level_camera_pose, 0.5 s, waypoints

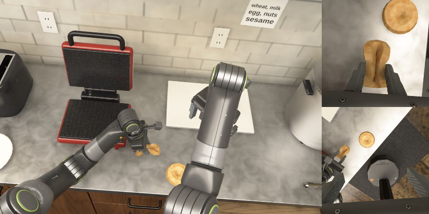R 184 671 410, 0 100 0, 67 0 -74, 110. L 21 1023 523, 32 95 0, -4 1 -100, 33. Camera 1137, 6 81 58, 100 -8 0
R546668353500600500567500426110 L505756381532595500496501400033

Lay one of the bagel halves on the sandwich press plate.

L465754404520598499496500400033
